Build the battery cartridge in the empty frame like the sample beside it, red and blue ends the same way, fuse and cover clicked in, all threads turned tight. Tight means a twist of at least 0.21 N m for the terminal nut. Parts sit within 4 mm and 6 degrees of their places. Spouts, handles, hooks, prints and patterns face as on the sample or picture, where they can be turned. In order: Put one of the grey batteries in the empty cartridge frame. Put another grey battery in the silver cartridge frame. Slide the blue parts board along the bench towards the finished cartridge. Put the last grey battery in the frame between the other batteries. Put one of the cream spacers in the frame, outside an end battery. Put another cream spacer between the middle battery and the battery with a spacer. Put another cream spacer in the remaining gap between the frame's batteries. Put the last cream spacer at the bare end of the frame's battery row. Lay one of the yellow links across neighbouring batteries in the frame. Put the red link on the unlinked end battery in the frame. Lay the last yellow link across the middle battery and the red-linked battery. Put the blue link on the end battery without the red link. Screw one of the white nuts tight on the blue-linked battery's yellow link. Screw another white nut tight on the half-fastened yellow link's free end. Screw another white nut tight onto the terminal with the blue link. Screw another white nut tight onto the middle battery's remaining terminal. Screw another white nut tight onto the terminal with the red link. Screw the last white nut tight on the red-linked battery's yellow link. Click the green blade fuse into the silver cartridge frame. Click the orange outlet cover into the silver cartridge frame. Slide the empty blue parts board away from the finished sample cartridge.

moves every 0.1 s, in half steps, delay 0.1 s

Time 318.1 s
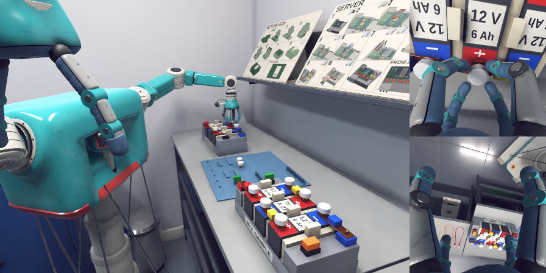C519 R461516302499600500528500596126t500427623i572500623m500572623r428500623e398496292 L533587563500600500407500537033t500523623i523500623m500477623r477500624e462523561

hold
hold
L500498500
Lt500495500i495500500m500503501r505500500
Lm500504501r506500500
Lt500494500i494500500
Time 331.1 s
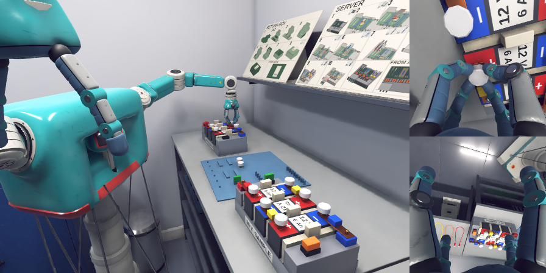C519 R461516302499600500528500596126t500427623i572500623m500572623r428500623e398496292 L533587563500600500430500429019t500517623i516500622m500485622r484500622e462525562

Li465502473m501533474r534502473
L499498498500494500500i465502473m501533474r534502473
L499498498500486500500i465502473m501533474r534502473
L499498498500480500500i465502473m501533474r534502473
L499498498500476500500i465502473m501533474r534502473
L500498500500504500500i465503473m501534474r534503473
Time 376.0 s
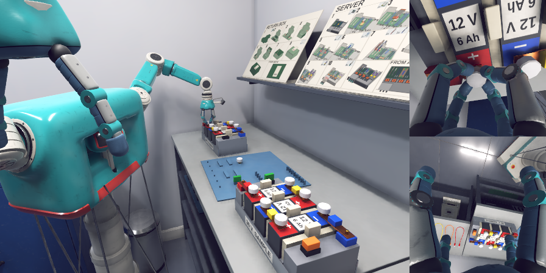C519 R461516301499600500528500596126t500427623i572500623m500572623r428500623e398496292 L500587571500600500574500433019t500513622i516500622m500481622r484500622e435504563

Lt500480487i469500478m500530480r533500477
Lt500490495i484500492m500515493r517500492
Lt500501500i500500501m500500501r500500501
L498496501t500502500i502500500m500498500r499500500
Lt500503500i502500500m500497500r498500500
Lt500503499i503500499m500497499r497500499
Lt500506500i505500500m500495500r495500499
Lt500506501m500497501r494500500
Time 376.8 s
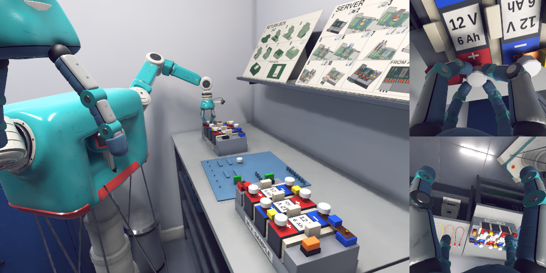C519 R461516301499600500528500596126t500427623i572500623m500572623r428500623e398496292 L500587571500600500574500433026t500517622i519500623m500478622r481500623e435504563

Lt500505501m500500501r496500500
Lm500501501r498500501
Li501500500
Lt500501500
hold
L499486498
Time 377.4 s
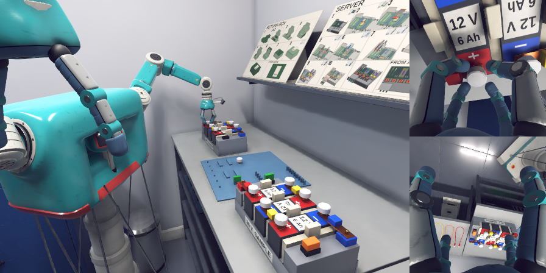C519 R461516301499600500528500596126t500427623i572500623m500572623r428500623e398496292 L500587571500600500574500433034t500524623i524500623m500476623r476500623e435504563

L502470496500498500500
L508466478500486500500
L517472458500470500500
L528482433500454500500
L537492413500440500500
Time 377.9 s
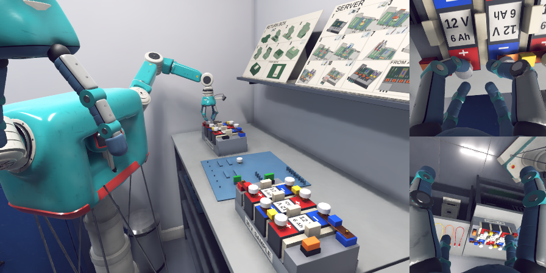C519 R461516301499600500528500596126t500427623i572500623m500572623r428500623e398496292 L503581565500600500583500445034t500524623i524500623m500476623r476500623e435503563

L543496401500432500500
L545498397500428500500
L546500395499428498500
L546504395499428498500
L543516398500428500500
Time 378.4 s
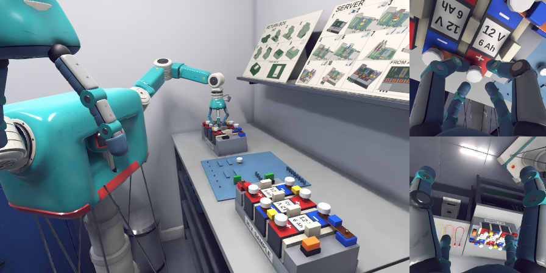C519 R461516301499600500528500596126t500427623i572500623m500572623r428500623e398496292 L514581538500600500600500504034t500524623i524500623m500476623r476500623e447511564

L541532402500430500500
L541544405500434500500e579558477
L538550407500436500500
L536554408499436498500
L536556411499438498500
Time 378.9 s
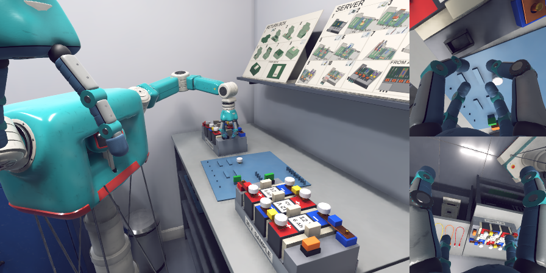C519 R461516301499600500528500596126t500427623i572500623m500572623r428500623e398496292 L525591512500600500580500560034t500524623i524500623m500476623r476500623e468527558

L534552421500444500500
L528544433500452500500
L519536454500466500500
L510532471499480498500
L503520487500490497500
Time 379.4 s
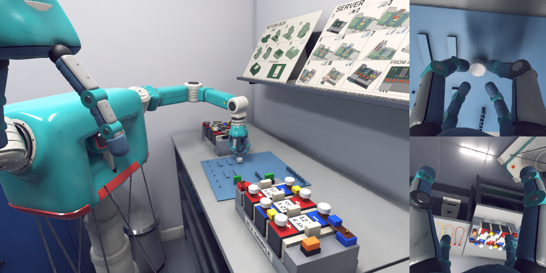C519 R461516301499600500528500596126t500427623i572500623m500572623r428500623e398496292 L533604494499600500548500588034t500524623i524500623m500476623r476500623e484540547

L500508497
L498498501500500500500
hold
L498498501
L499506498
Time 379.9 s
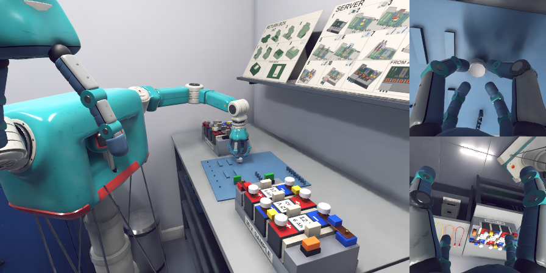C519 R461516301499600500528500596126t500427623i572500623m500572623r428500623e398496292 L533606493500600500545500589034t500524623i524500623m500476623r476500623e485542545

L499516498
L499520498
L498520501
L498512501
hold
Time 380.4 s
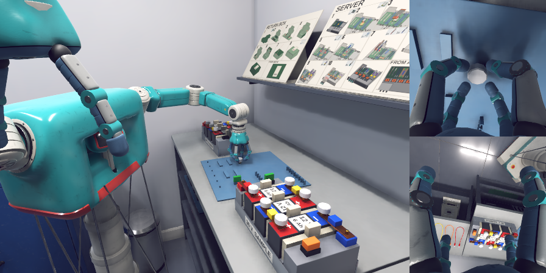C519 R461516301499600500528500596126t500427623i572500623m500572623r428500623e398496292 L533611493500600500546500589034t500524623i524500623m500476623r476500623e485544545

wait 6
Lt500496500i496500500m500505500r505500500
hold
Lt500496500i496500500m500505500r506500500
Lt500496500i496500500m500506500r506500500
Lt500496501i496500501m500505500r506500500
Lt500496500i496500500m500506499r506500499
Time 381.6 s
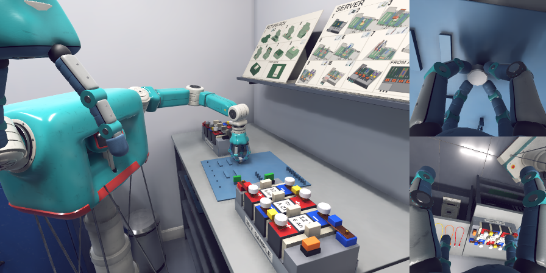C519 R461516301499600500528500596126t500427623i572500623m500572623r428500623e398496292 L533611493500600500546500589025t500520623i520500623m500481623r481500624e485545545

Lt500499499i498500499m500504498r504500498
Lt500493496i489500494m500513494r512500494
Lt500487492i481500489m500520488r520500488
Lt500484491i478500487m500523486r523500486
L498492501t500485492
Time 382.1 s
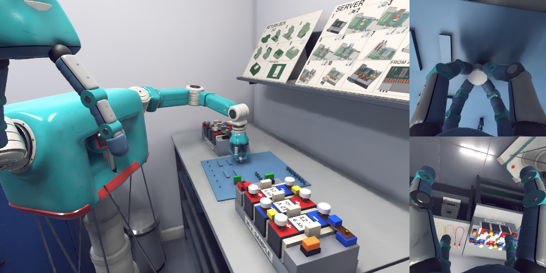C519 R461516301499600500528500596126t500427623i572500623m500572623r428500623e398496292 L533611493500600500546500589020t500518623i518500623m500484623r484500623e485545545

L498478504m500522487r522500487
L499464514
L497450534
L494440556
L493432570
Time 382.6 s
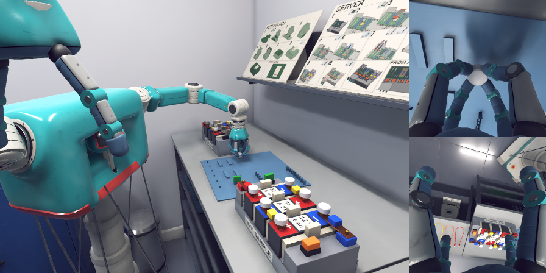C519 R461516301499600500528500596126t500427623i572500623m500572623r428500623e398496292 L533605497500600500546500589020t500517622i517500622m500484623r484500623e483541547

L494430578
L493430580
L493432580500498500500
L493436583
L492444589
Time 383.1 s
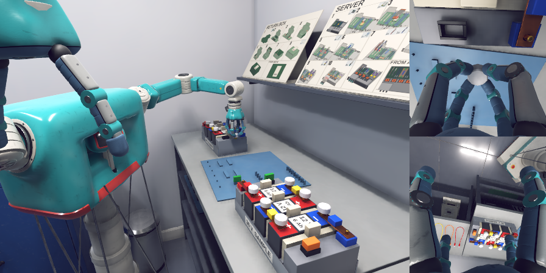C519 R461516301499600500528500596126t500427623i572500623m500572623r428500623e398496292 L532587517500600500545500589020t500517622i517500622m500484623r484500623e472529556

L492456594
L491466600501498502500
L491478603
L491488603
L491494606
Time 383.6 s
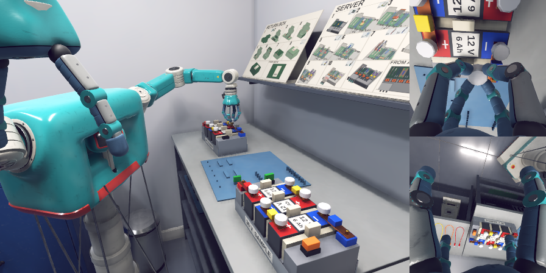C519 R461516301499600500528500596126t500427623i572500623m500572623r428500623e398496292 L530577542500600500544500590020t500517622i517500622m500484623r484500623e461521561

L491496606
L491498603
L491502600
L492510592500498500500
L494522572
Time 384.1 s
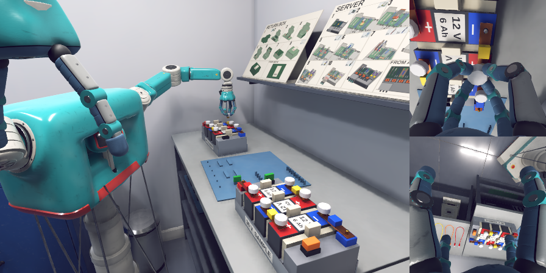C519 R461516301499600500528500596126t500427623i572500623m500572623r428500623e398496292 L528577570500600500544500590020t500517622i517500622m500484623r484500623e457520563

L496530539
L497530513
L498516501
hold
hold
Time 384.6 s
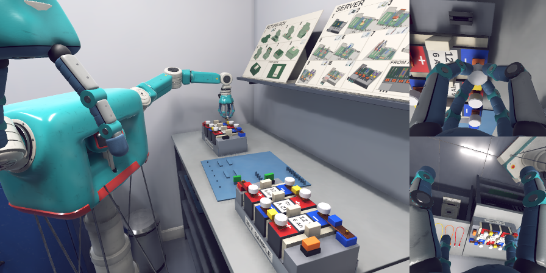C519 R461516301499600500528500596126t500427623i572500623m500572623r428500623e398496292 L528583580500600500543500590020t500517622i517500622m500484623r484500623e458523563

hold
L499500498
hold
L500504500
L500506500
L498508501
L498508501
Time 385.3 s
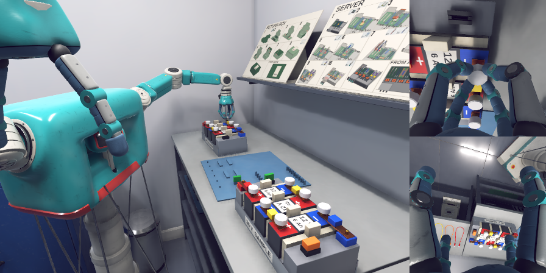C519 R461516301499600500528500596126t500427623i572500623m500572623r428500623e398496292 L528585579500600500543500590020t500517622i517500622m500484623r484500623e458523563

L498510501
L498508501
L498498501
hold
hold
